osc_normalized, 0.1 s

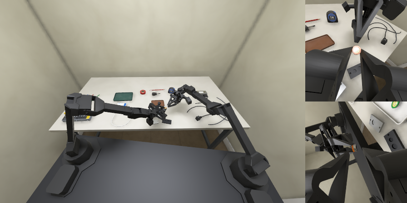R 430 -57 950, -69 62 -37, 30 -21 -93, 28. L 395 -24 944, 68 -57 -47, -66 -75 -5, 17. Camera -125 9 1511, 72 8 -69, 11 -99 0

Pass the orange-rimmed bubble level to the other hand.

[-0.031, 0.027, -0.003, -0.001, -0.016, 0.006, 0.14, 0.000, 0.000, 0.000, 0.000, 0.000, 0.000, 0.64]
